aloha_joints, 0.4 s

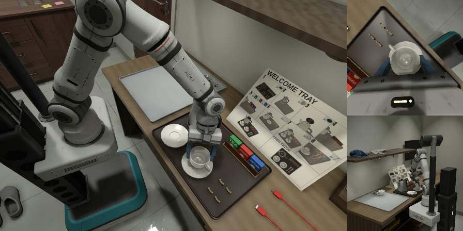R joints 30 27 111 -28 46 -70, 450 -311 85, -17 -30 -94, -87 49 0, 77. Torso joints 410. Base. Camera 200 -547 682, 30 58 -76, 91 -40 6
[0.520, 0.465, 1.931, -0.493, 0.807, -1.222, 0.70, 0.410, 0.000, 0.000, 0.000]

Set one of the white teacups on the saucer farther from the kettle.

[0.520, 0.473, 1.934, -0.502, 0.797, -1.211, 0.57, 0.411, 0.000, 0.000, 0.000]
